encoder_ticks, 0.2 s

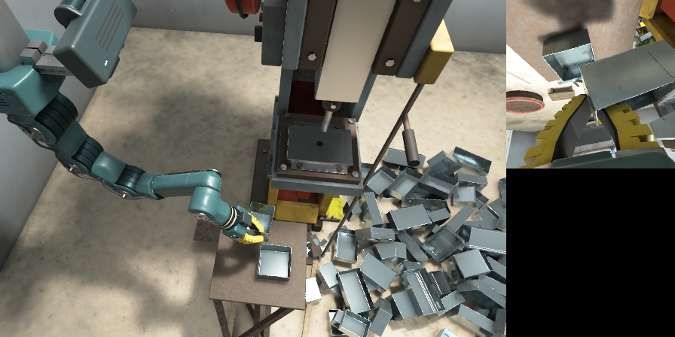R joints 10 7 30 84 6 -81 -9, 545 -127 169, 63 0 -77, -1 100 0, 0. Torso joints 55. Camera 557 -499 1109, -5 54 -84, 99 10 1
2157,2129,2384,3000,2120,1122,1947,0,55

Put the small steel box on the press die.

2139,2230,2395,2932,2101,1083,1967,0,55
